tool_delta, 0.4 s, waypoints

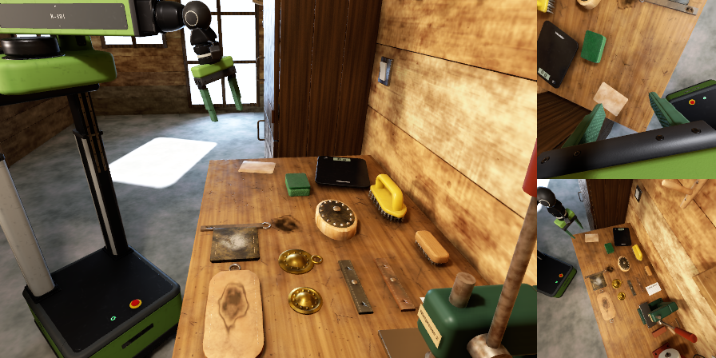R -122 263 944, 23 97 4, -77 21 -60, 78. Camera 495, 0 46 89, 100 0 0

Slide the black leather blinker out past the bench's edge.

R607541484521511521485
